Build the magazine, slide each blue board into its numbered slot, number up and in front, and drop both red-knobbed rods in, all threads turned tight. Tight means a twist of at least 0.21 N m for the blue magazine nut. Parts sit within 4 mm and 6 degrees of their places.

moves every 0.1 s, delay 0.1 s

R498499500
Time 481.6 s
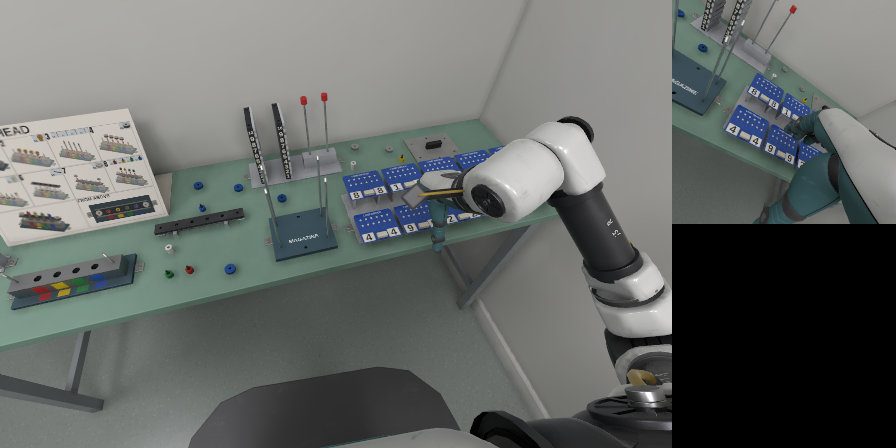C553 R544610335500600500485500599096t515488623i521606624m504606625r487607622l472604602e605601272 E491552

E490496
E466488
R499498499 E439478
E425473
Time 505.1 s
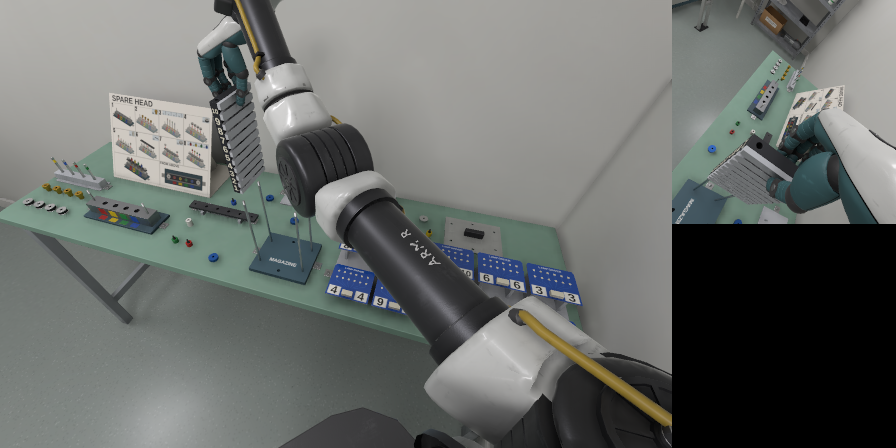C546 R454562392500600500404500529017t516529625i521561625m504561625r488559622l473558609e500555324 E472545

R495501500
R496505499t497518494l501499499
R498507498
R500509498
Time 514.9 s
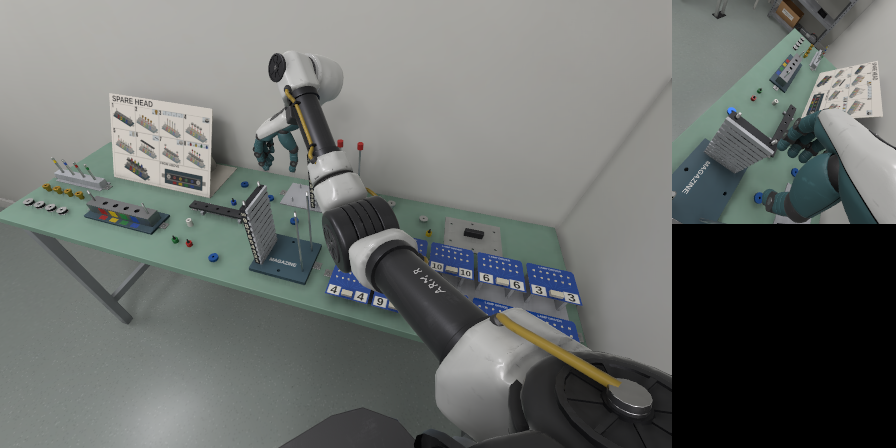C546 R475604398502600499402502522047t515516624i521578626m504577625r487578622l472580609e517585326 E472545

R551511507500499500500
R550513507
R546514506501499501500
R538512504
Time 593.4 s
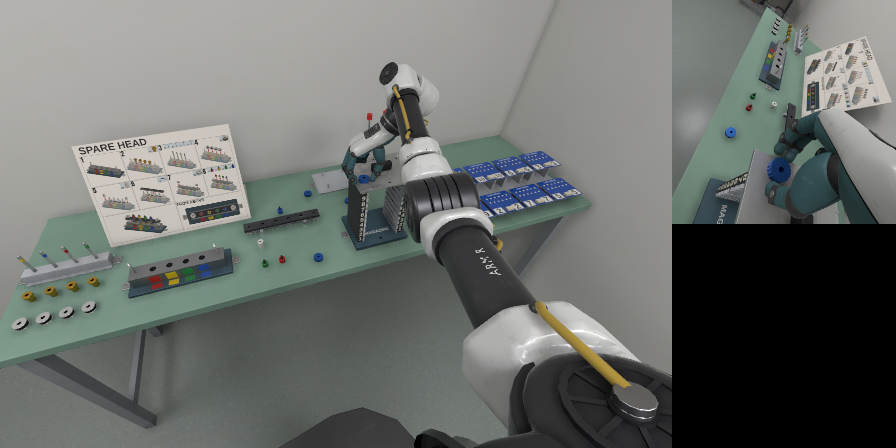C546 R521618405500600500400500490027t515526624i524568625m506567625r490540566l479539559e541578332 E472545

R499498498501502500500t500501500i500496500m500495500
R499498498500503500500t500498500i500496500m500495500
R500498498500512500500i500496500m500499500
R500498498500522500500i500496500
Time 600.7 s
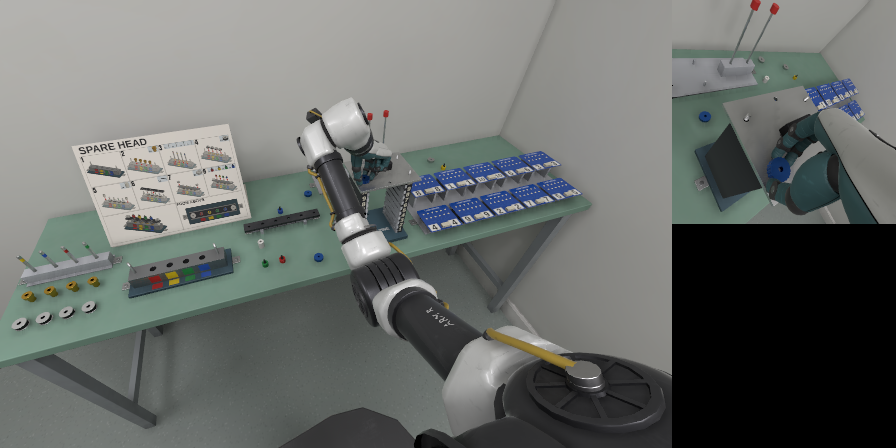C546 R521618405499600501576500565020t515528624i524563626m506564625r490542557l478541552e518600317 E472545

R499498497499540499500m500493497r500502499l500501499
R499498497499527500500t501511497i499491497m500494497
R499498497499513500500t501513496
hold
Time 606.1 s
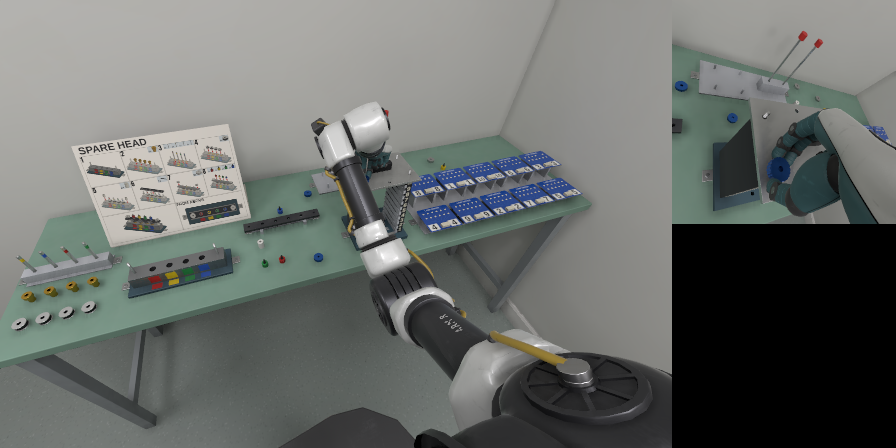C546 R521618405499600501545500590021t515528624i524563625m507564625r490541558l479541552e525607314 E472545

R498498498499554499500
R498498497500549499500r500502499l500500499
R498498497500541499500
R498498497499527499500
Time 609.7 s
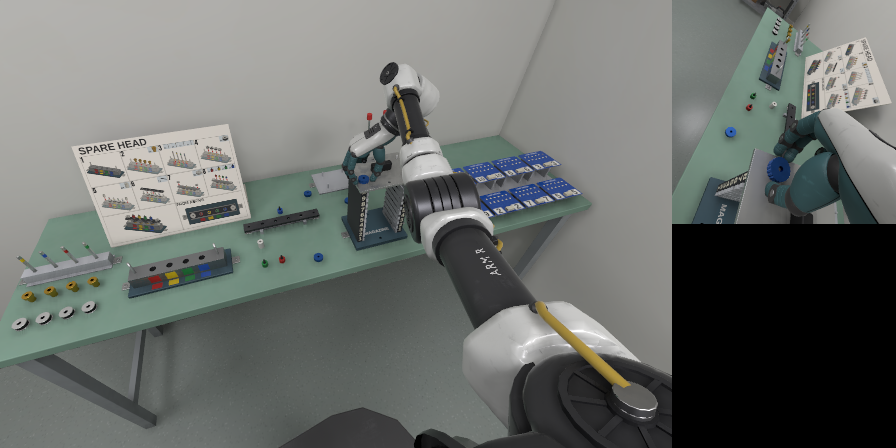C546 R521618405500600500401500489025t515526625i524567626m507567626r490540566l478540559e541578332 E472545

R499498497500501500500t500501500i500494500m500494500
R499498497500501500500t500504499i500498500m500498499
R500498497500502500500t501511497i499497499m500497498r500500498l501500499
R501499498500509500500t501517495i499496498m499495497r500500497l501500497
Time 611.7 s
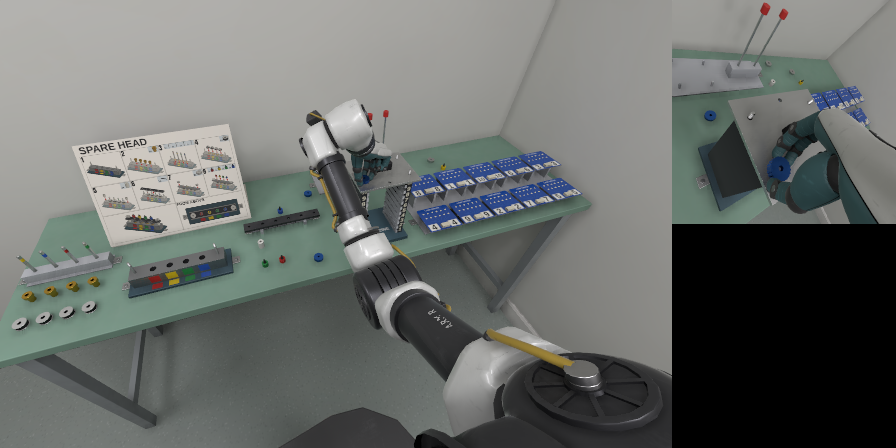C546 R521618405500600501571500571020t515529625i524564625m506564625r490542557l478542551e519602317 E472545

R500497498500544499500
R500497497500534499500
R500497497500518500500
R500497497500507500500
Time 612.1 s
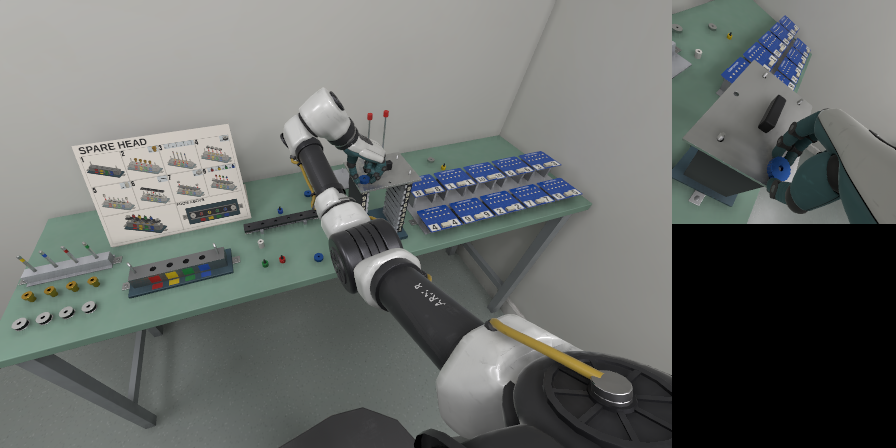C546 R521618404501600500597499522020t515529625i524564625m506564625r490542556l478542551e513589322 E472545

hold
hold
R500497498500499500500t501515496r500501499
R500497498500496500500t500507498i499496499m500496499r500501500
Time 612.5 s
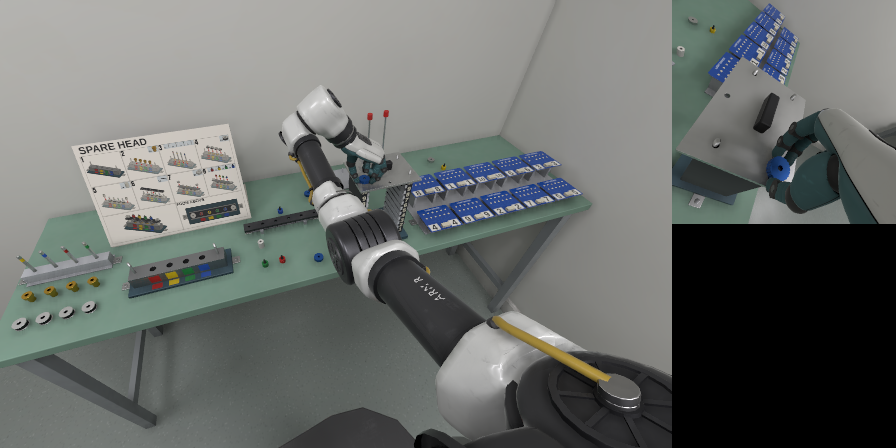C546 R521618404501600500598499520020t516529625i524564625m506564625r490542556l478542551e513589322 E472545

R500497498500491501500t500499500i500501500m500501500r500499500
R500498498500482501500t500498500i500503500m500502500r500499500
R499498498500474500500t500496500i500504500m500504500
R499498498500462500500t500495500i500506500m500507500r500499502l500499502
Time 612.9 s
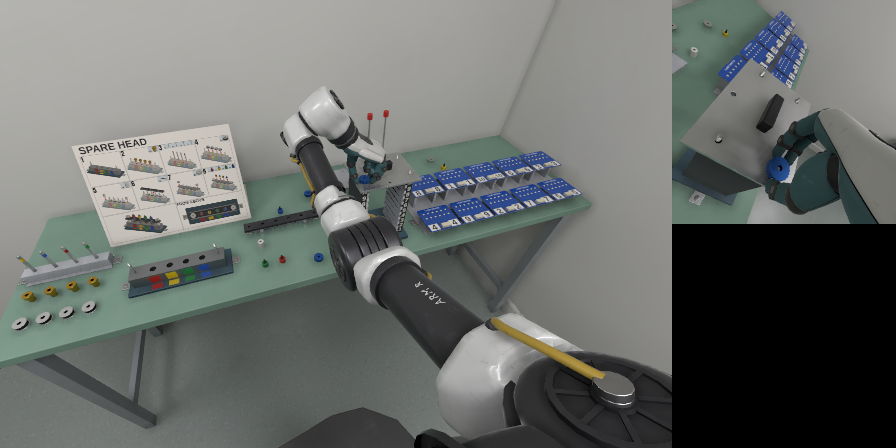C546 R521618404500600500593500536025t516526625i525566625m506566626r490541556l478542551e516595320 E472545

R499498499500453500500i500504500r500499503
R500499499501448500500t500498500i499502500m500503500r500499507l501498505
R500498499501447500500l500499504
R500498498500446500500l500500503
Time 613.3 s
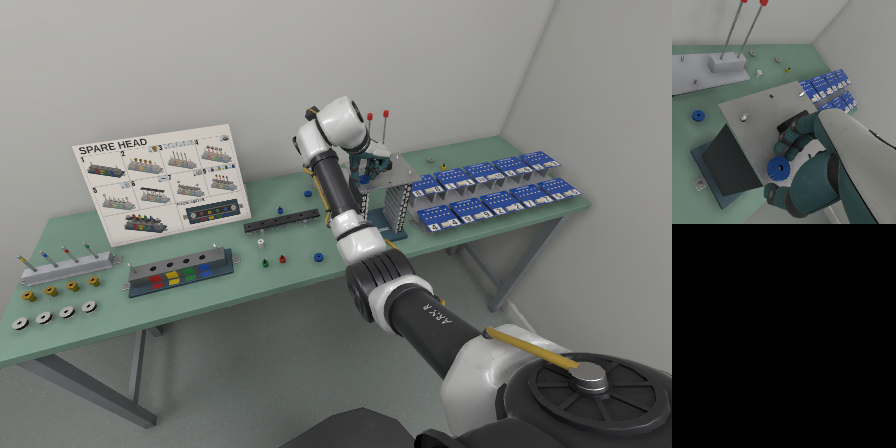C546 R521618405500600500554500584034t516522625i524571625m506572626r490540561l478540555e526608314 E472545

R500498498500446500500r500501503l500500502
R499498499500446500500t499501500r500500502
R499498499500447500500r500500502
R499498499500447501500l501500501
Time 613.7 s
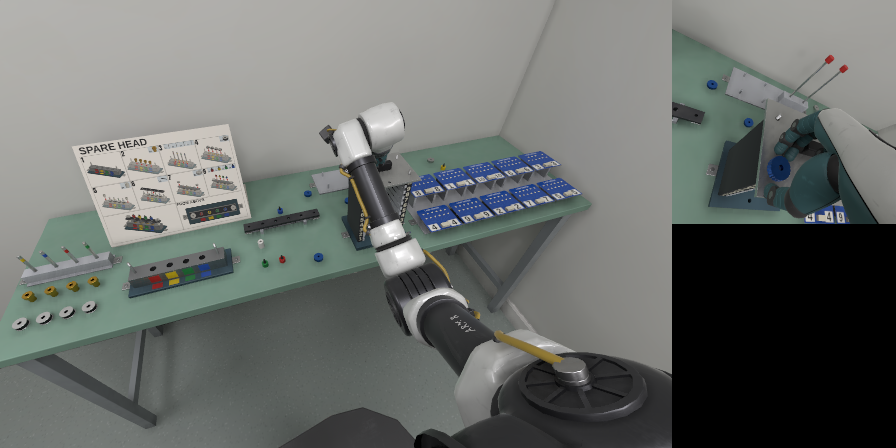C546 R521618405501600500483500599033t515523625i524571625m506571626r490540565l478540558e543609314 E472545

R500498498500447501500r500500501
R500498498500447501500l500500501
R500497499500448501500l500499501
R500497499499451501500
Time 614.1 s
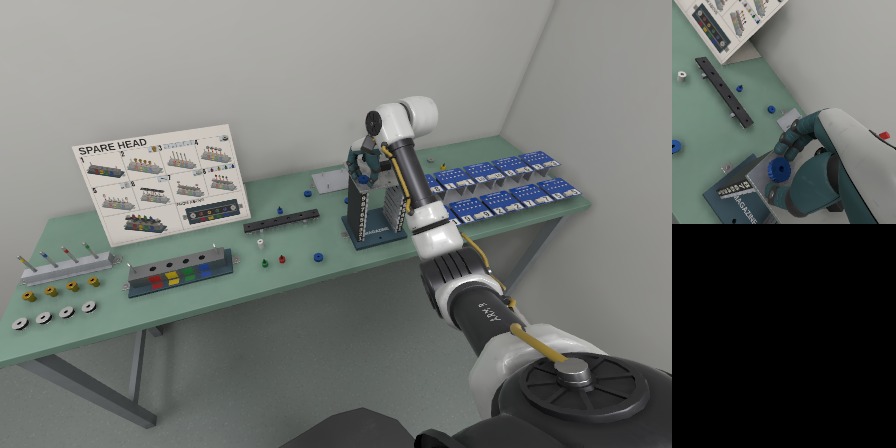C546 R520618405501600501422500562033t515523625i524571625m506571626r490540566l478540559e551600321 E472545

R500497499499457501500
R499498498500462500500
R499498498501467500500
R499498498501473500500
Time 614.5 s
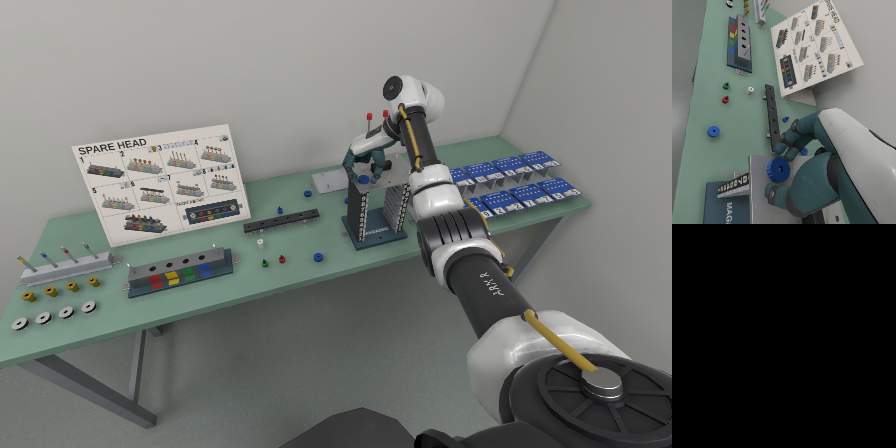C546 R520618405500600500400500509033t515523625i524571625m506571626r490540566l478539559e545585329 E472545

R500497497500484500500
R500497497500493500500
hold
hold
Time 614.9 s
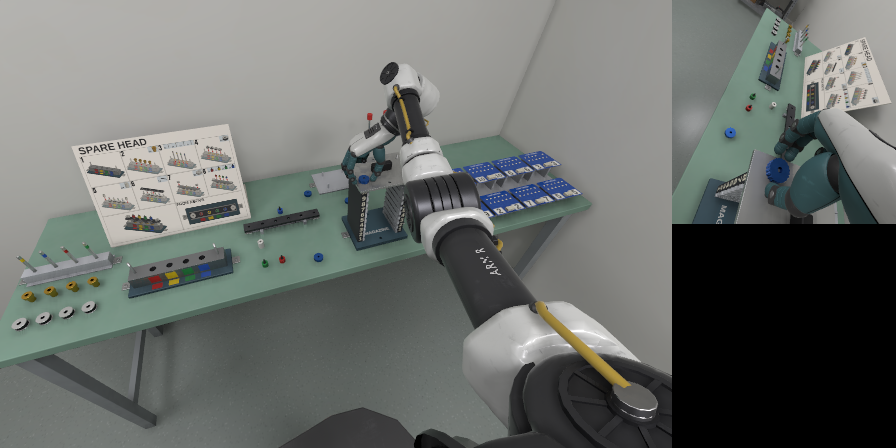C546 R521618405499600500401499489033t515523625i524571625m506571626r490540566l478539559e541577332 E472545

hold
R499498497500501500500t500506500i500495500m500494500
hold
R499498498500502500500t500506500i500495500m500494500
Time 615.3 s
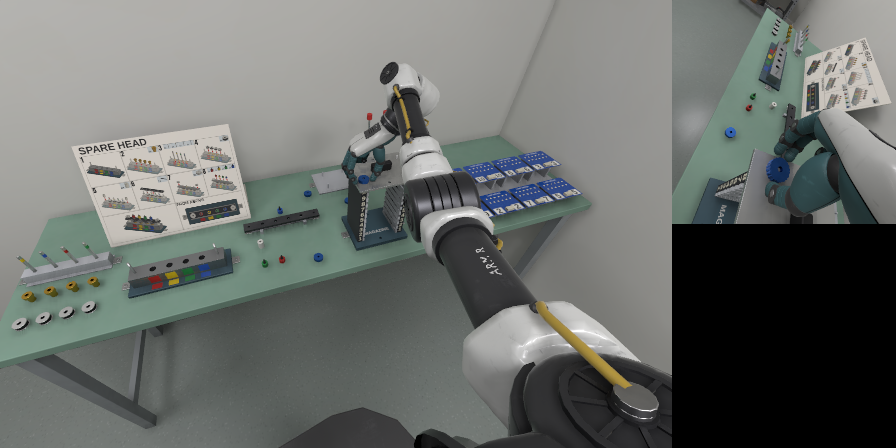C546 R521618405499600500401499490026t515526625i524567625m506567626r490540566l478539559e541578332 E472545

R499498498t500500499i500495500m500494500
Ri500495500m500494499
R500499497500503499500i500497500m500499499
R500499498500512499500t501509498i500499499m500498498r500500499
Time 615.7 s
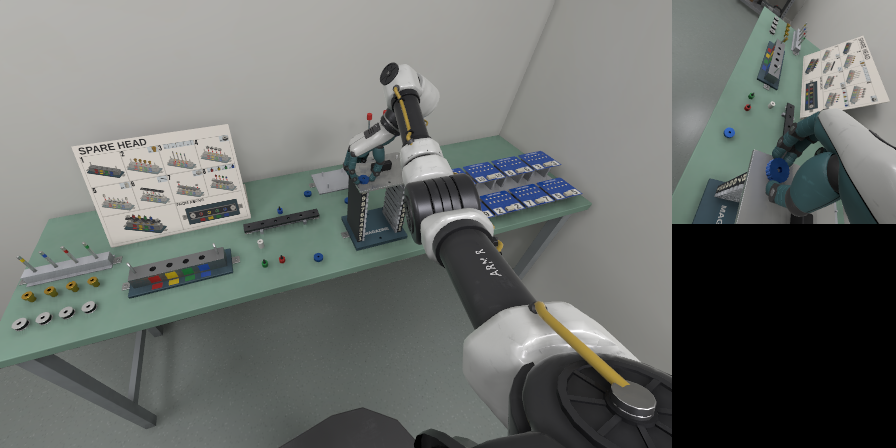C546 R520618405500600500400500492023t515525624i524563626m506563626r490540566l478539559e542579332 E472545

R501498498500522500500t501515497i499498499m500496498r500500497l501501498
R501498497500533500500t502518496i499495498m500493498
R500498497500540500500r500500497l501501497
R499498497500545500500t502514497i499493498m500492497r500500497
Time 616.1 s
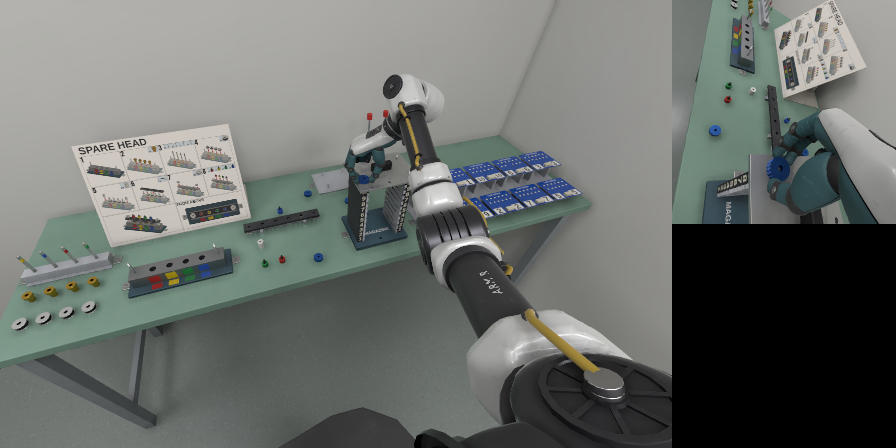C546 R521618405500600500405500532021t514529624i524565625m506564626r490540563l479540557e550594324 E472545

R498498498500550500500l500500498
R498498498500552500500r500500497l500500498
R498498498500553500500
R499498498500554500500t504514496r500501497l500501498
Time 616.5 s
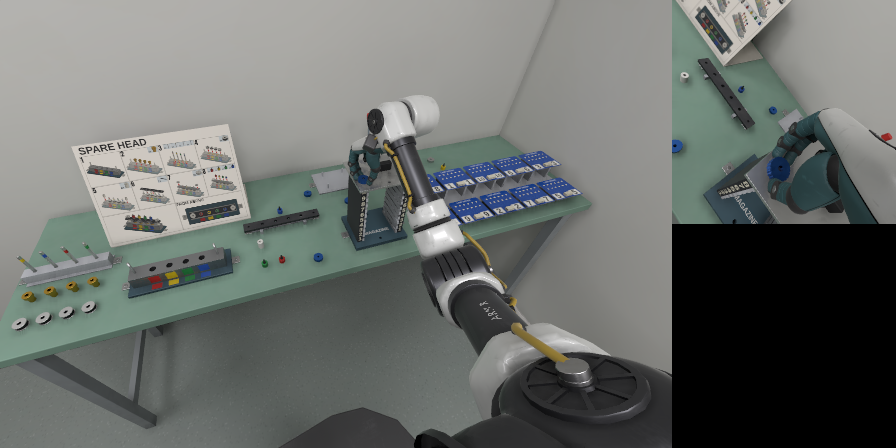C546 R520618405500600500448500585021t514529624i524564625m506564626r490540560l479540554e549606316 E472545

R499498498500554499500
R499498498500555499500r500501497l500501498
R498498498500554499500
R498498498500555499500
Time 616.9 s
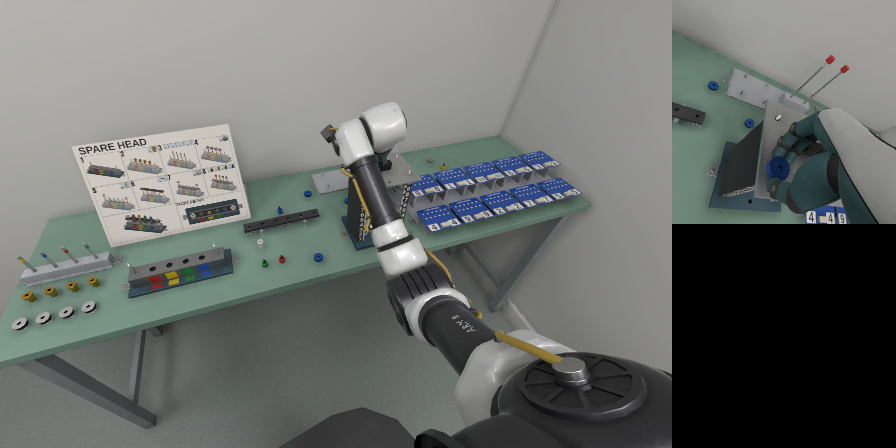C546 R521618405499600500519500598021t515529624i524565625m506564626r490541557l478541552e533610313 E472545

R498498499499554499500r500501499l500501499
R499498499499553499500
R499498499499554499500
R499498498500549499500
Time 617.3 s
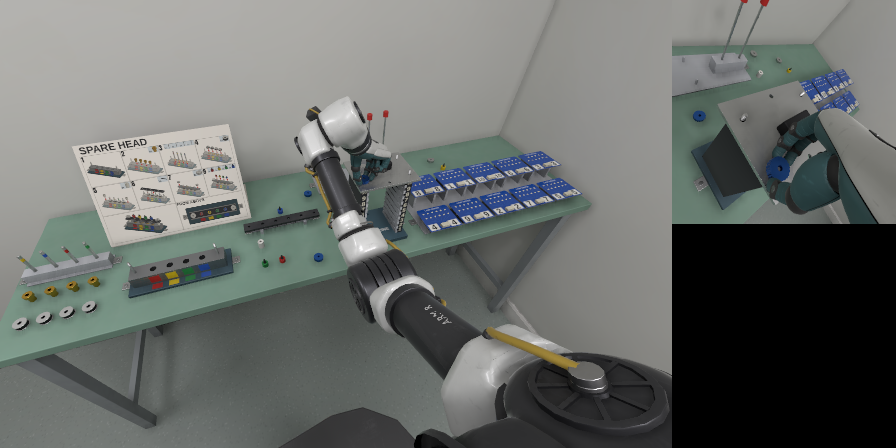C546 R521618405499600500580501561021t515528624i524564625m506564625r490542556l478542551e519601317 E472545

R499497498500541499500
R499497498499527499500
R499497498499513499500
hold
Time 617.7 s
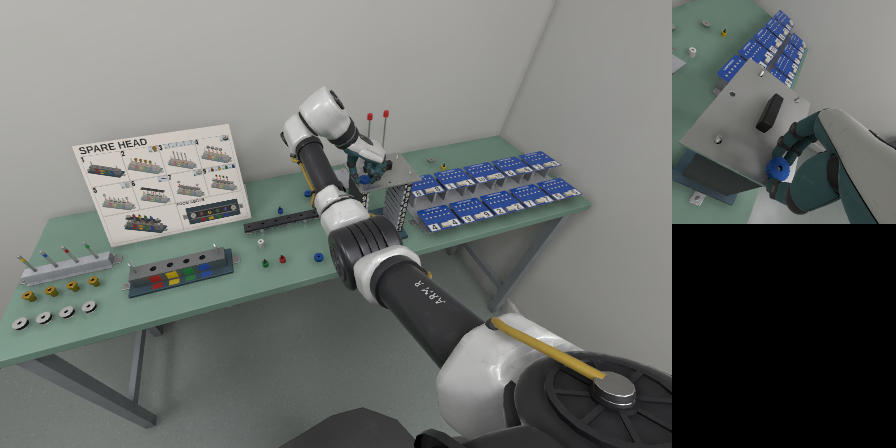C546 R521618405500600500597500523021t515528624i524564625m506564625r490542556l478542551e514590322 E472545

hold
R499498498500496500500t502511498i499494499m500494498r500501499
R499498499500491500500t500504499i500498499m500498499r500501500
R499498499500483500500t500499500i500501500m500501500r500499500
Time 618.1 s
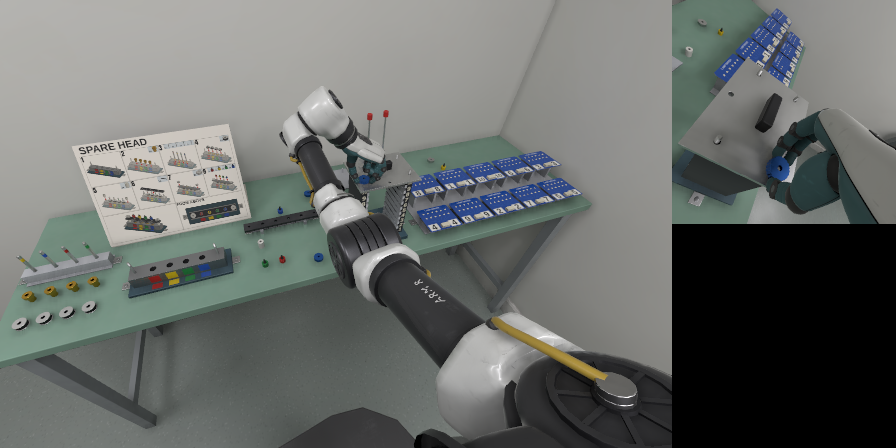C546 R521618405501600500596499528021t516528625i524565626m507564626r490543556l478542551e514591322 E472545

R499498499500474500500t500497500i500503500m500503500r500499500
R499498499500462500500t500495500i500505500m500505500
R500498498500453500500t499494500i500506500m500506500r500499504l500498503
R500498498500449500500t499497500i500503500l500499503
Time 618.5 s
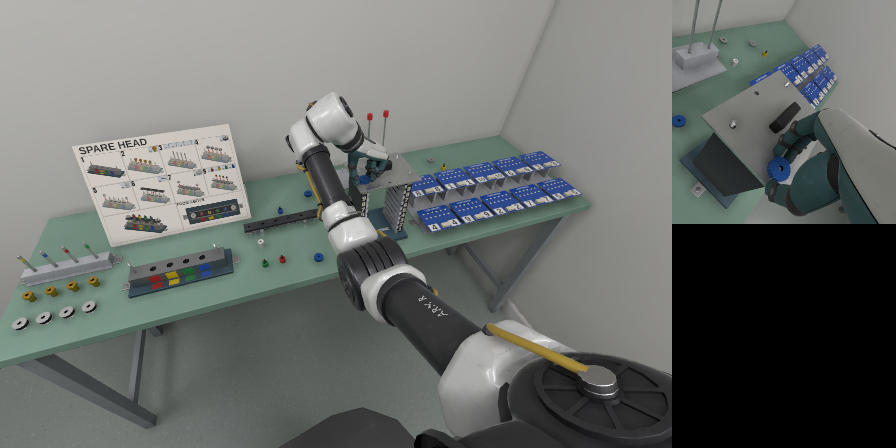C546 R521618405500600500572500569031t515523625i524570625m506569626r490541557l478542552e520603316 E472545

R501498498500448500500t500499500r500499507l500499504
R500498498500448500500m500500499l501497504
R500498498501447501500r500500504l501498504
R499498499500447501500
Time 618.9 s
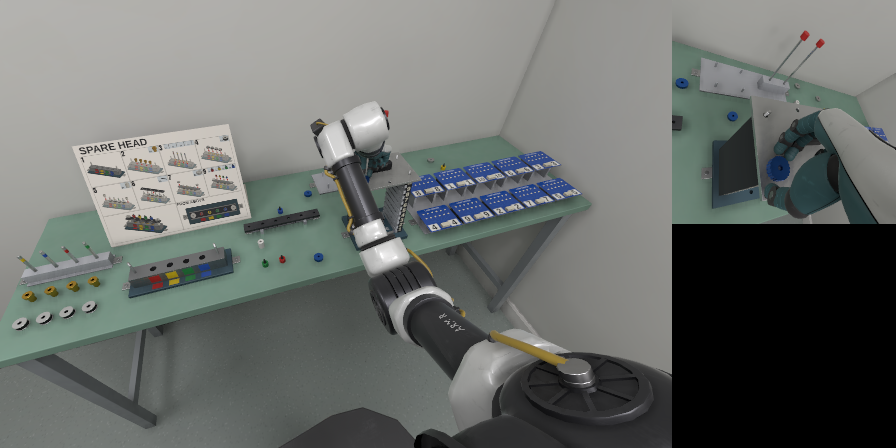C546 R521618405501600500509500600034t515522625i524571626m506571625r491540564l479539557e535610313 E472545

R499498499500447500500r500500502l500500502
R499498499500447500500
R500498498500447501500l500500501
R500498499499447501500
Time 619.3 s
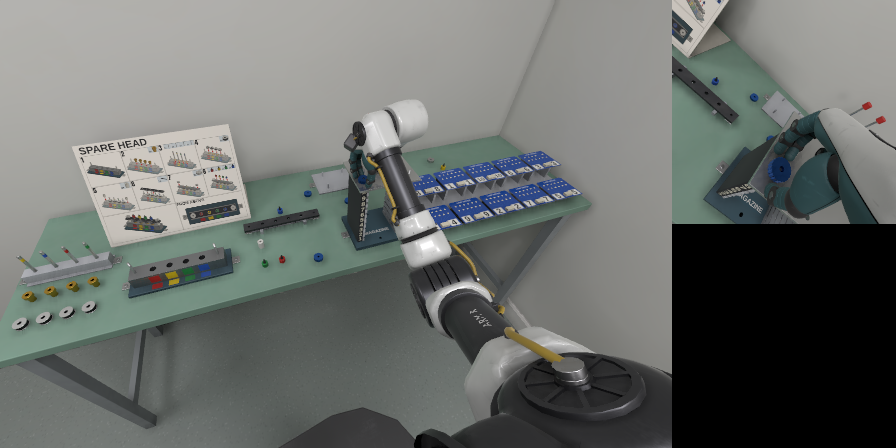C546 R520618405501600500440500580033t515522625i524571626m506571625r491540566l478539559e550606317 E472545

R500497499499448501500
R500497499500452501500
R500497499500456501500
R500498498500462500500
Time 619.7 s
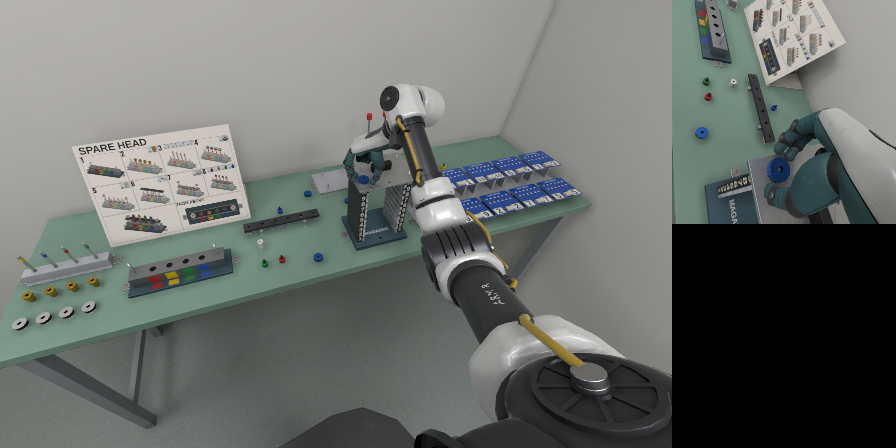C546 R521618405500600500403500526033t515522625i524571626m506571625r491540566l478539559e548592326 E472545

R499498498500468500500
R500498498501474500500
R499497497501485500500
R500497497500494500500
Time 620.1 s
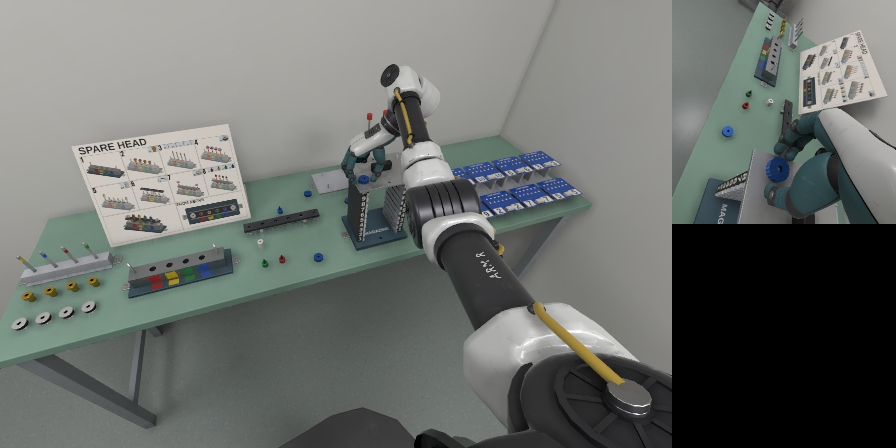C546 R521618405500600500401500490033t515522625i524571626m506571625r491540566l478539559e541578332 E472545

R500498497
hold
Rt500502500i500498500
Rt500506500i500494500m500496501
R499498497501501500500
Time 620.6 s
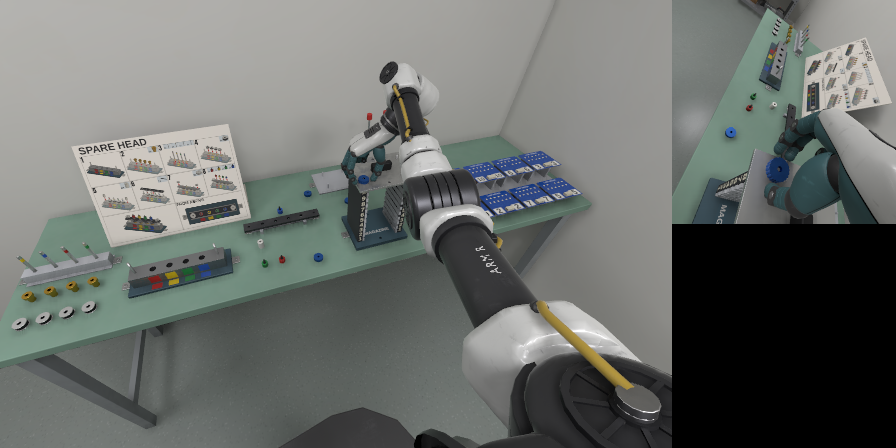C546 R520618405500600500401500489032t515523625i524570626m506571625r491540566l478539559e541576332 E472545

Rt500505500i500494500m500495500
R500498497500501500500t500500499i500494500m500494500
R500498498500501500500i500496500m500494500
R499498498500502500500i499499500m500495500
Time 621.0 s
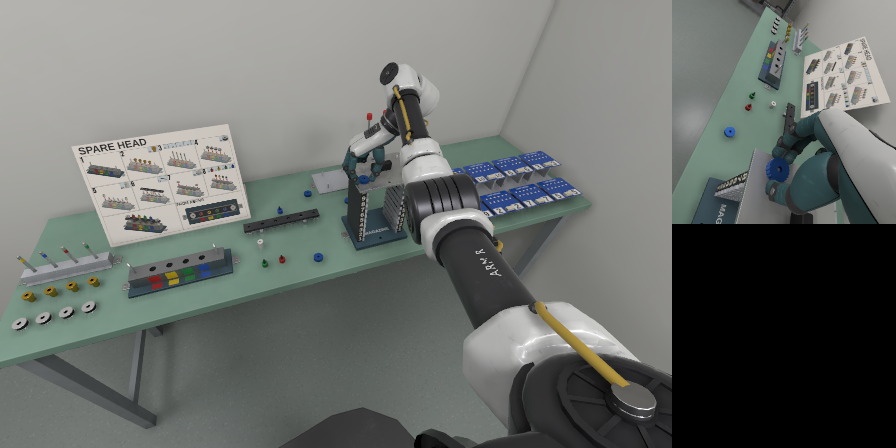C546 R520618405499600500400499490024t515526625i524564626m506565626r491540566l478539559e541578332 E472545

R500499498500508500500t500506499i499496499m500499499
R501499498500518500500t501513498i499494498m500498498r499500498l500501498
R501498498500528499500t501514498r500500497l501501497
R500498497500536500500i499493498m500496498
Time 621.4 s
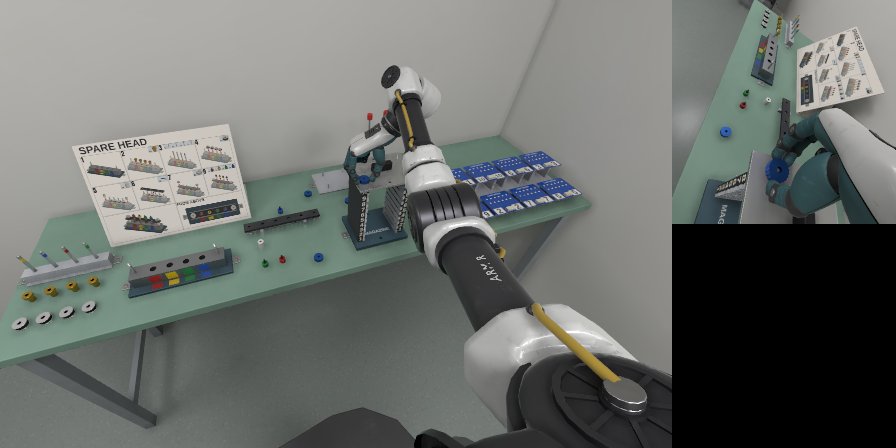C546 R521618405500600500400500507021t514527624i524563626m507564625r490540565l478539558e547588328 E472545

R499498497500541500500t502510498r500500497l501501498
R499498498500547500500r500500497l500500498
R499498498500551500500t504510497i498492497m499494497l500500498
R499498498500553500500t504512497i498491497m499493497r500500497l500500498
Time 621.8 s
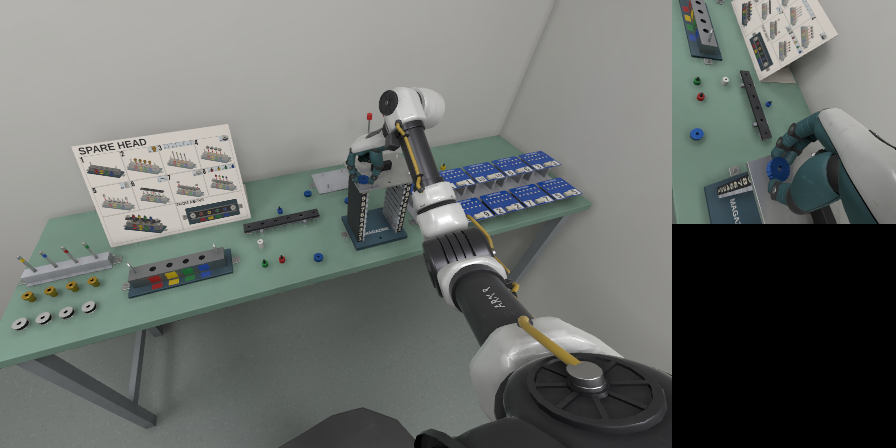C546 R521618405500600500421500561021t513528624i525563626m507564625r490540561l479540555e551603319 E472545

R499498498500553500500t504514496l500501498
R499498498500553500500r500501497l500501498
R499498498500553500500l500501498
R499498498500554499500l500501498
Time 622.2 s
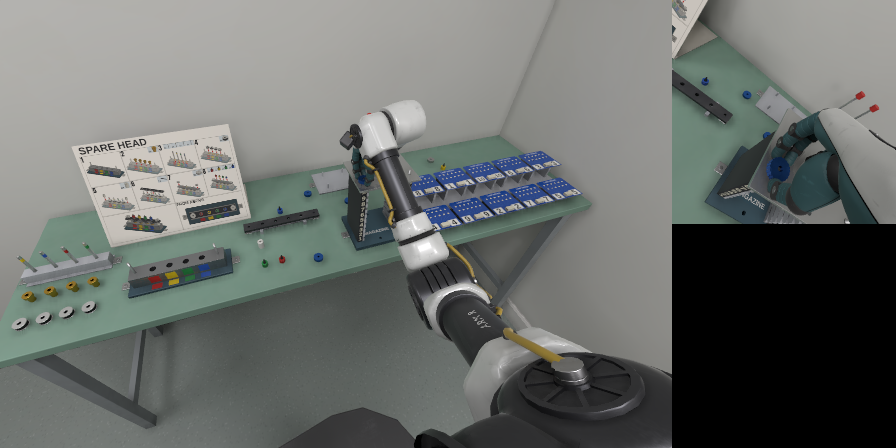C546 R521618405499600500481500598020t514528624i524563626m506564625r490541558l479541553e540610313 E472545

R499498498500555499500t504513497i498490497r499501499
R499498498499555499500
R499498498499554499500
R499498498499553499500r500501499
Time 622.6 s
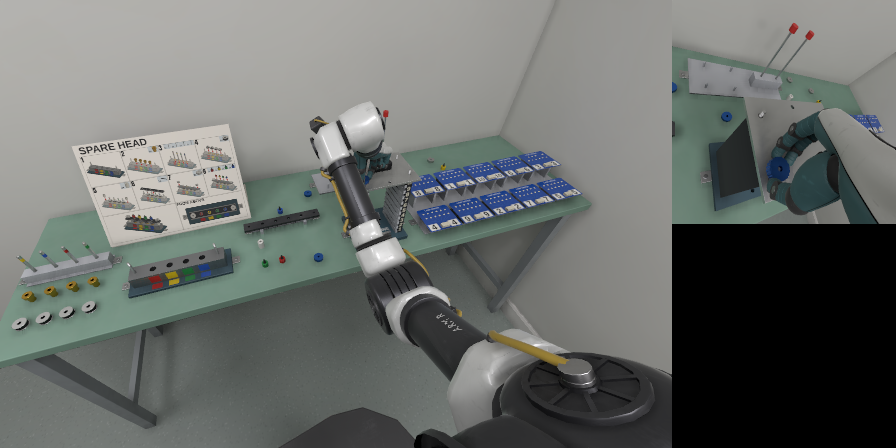C546 R521618405499600500553500585021t515528624i524563626m506564625r490542557l478542551e523606315 E472545

R498498498500552499500
R498497498500545499500t502512497i498491498m500495499r500501499
R499497498500534500500t503513496i498491497m500495498
R499498498500519500500t503514496i498490497m500494498
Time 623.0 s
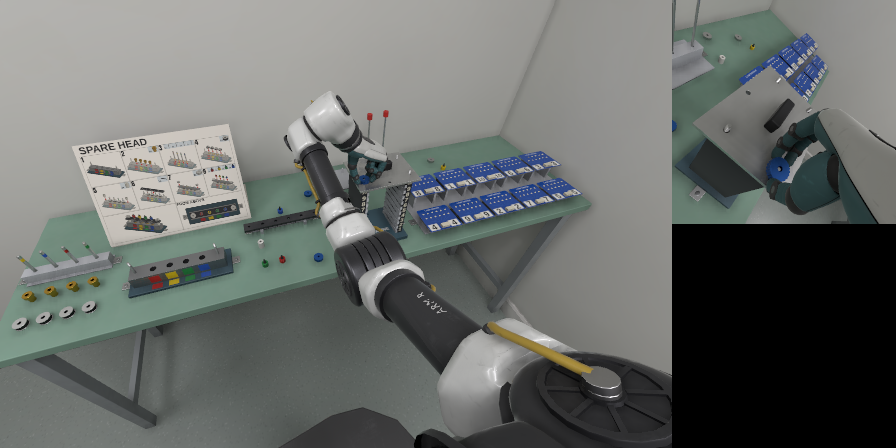C546 R521618405500600500594499535021t515528624i524564626m506564625r490543556l478542551e514592321 E472545

Rt503511497i498491497m500495498
Rt503509498i499492498m500496499
R499497498499500500500
hold
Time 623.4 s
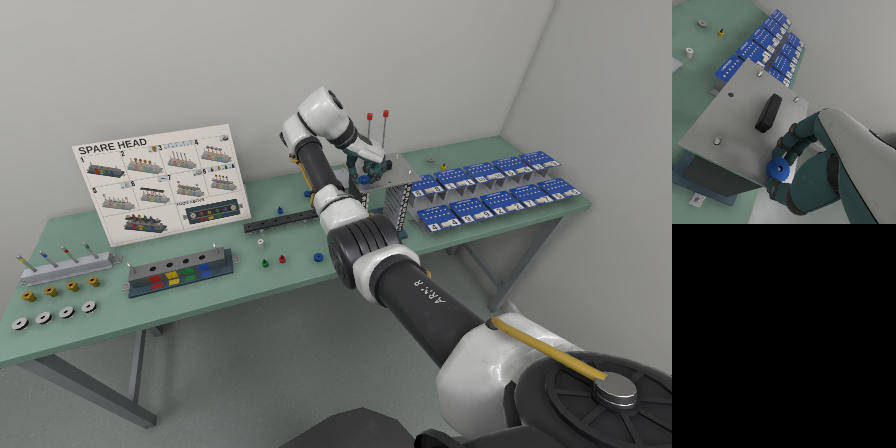C546 R521618405501600500597499525021t515528624i524564626m506564625r490543556l478542551e514590322 E472545

Rt502509498m500496498
hold
R499498498501498500500t501505499i499496499m500498499
R499498498501494500500t501500500i500501500m500500501
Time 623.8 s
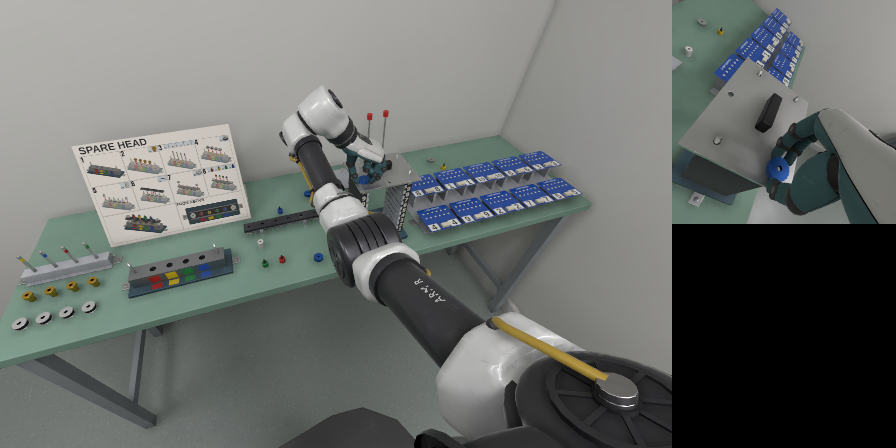C546 R521618405501600500597499525021t515528624i525564626m506564625r490543556l478542551e514590322 E472545

R499498498500487500500t500498500i500502500m500502500
R499498499500479500500t500496500i500504500m500504500
R500498499500469500500t500494500i500507499m500506499r500499502l500499501
R500499499500459500500t500497500i499506499m500506499r500497503l501497503
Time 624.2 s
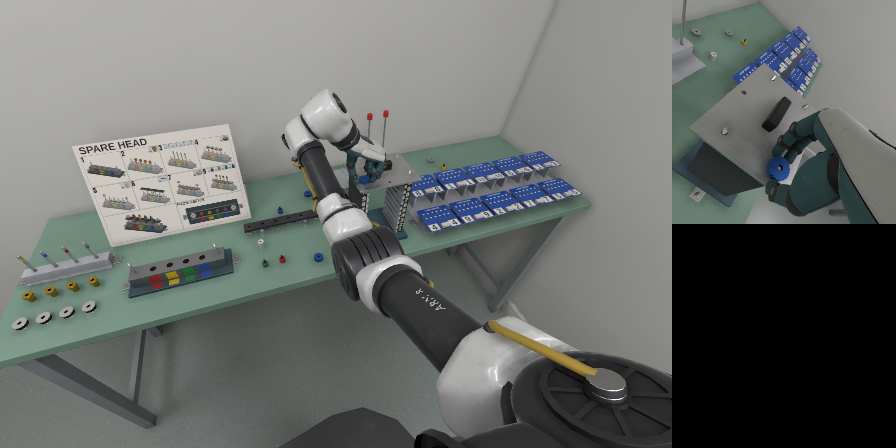C546 R521618405500600500586500550029t515524624i525569626m506568625r490542556l478542551e517598319 E472545

R501499498500451500500i499503499m500503500r500498506l500499504
R500498498500448500500i499500500r500499504l500499503
R500497498500447500500i500499500l500501504
R500498499500447500500m500499500r500500502l501499504
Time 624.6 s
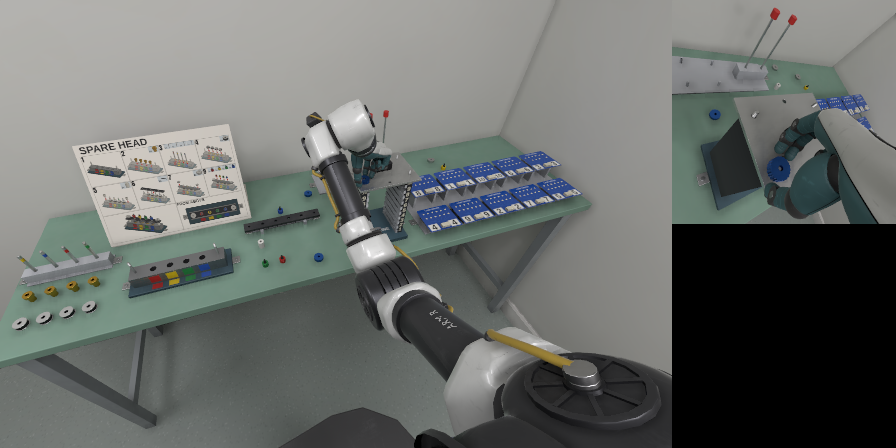C546 R521618405500600500534500594034t515523624i524572625m506571625r490540561l478540555e529609314 E472545

R500498499500448500500r500500502l501499504
R500498499500448501500r500500502
R499498498500448501500r500500502
R500498498500448501500r500500502
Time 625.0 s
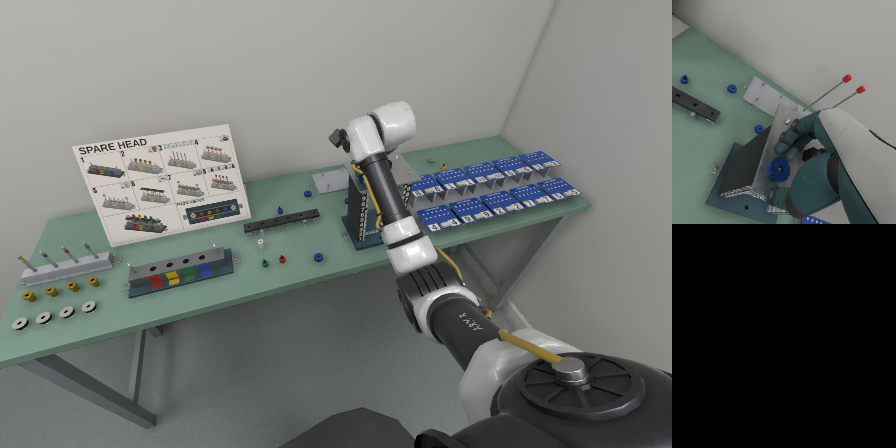C546 R520618405501600500463500593033t515523624i524571625m506571625r490540564l479539559e546608315 E472545

R500498498500448501500r500500502
R500497499500447501500
R500498499500451501500
R500497499500455501500
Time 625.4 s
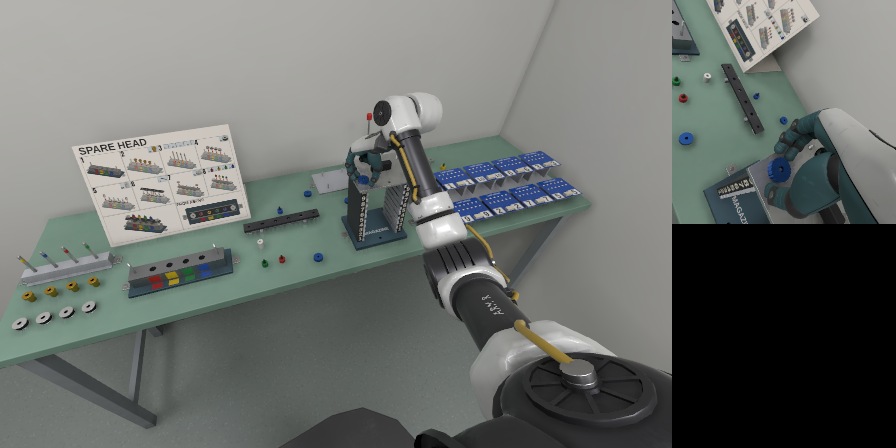C546 R520618405500600500411500546033t515523624i524571625m506571625r490540566l479539559e551598322 E472545

R499498499500460500500
R499497499500465500500
R499498498500470500500
R500497497500479500500
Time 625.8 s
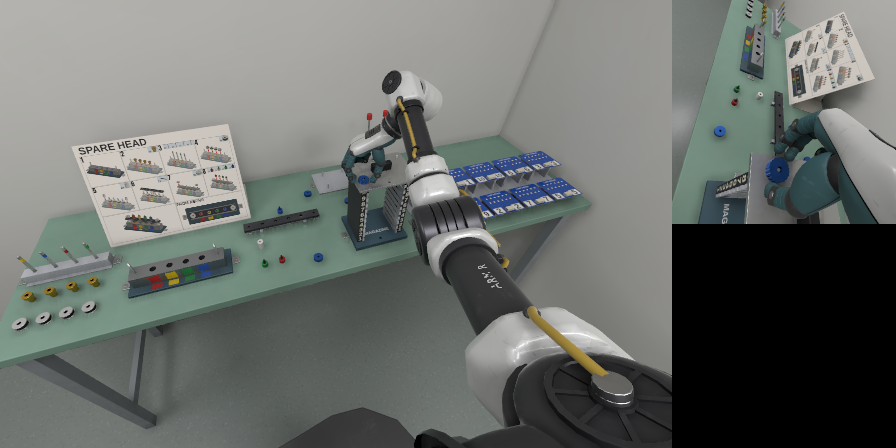C546 R521618405499600500400499499033t515523624i524571625m506571625r490540566l479539559e543582330 E472545

R499498497500489500500
hold
hold
R500498497
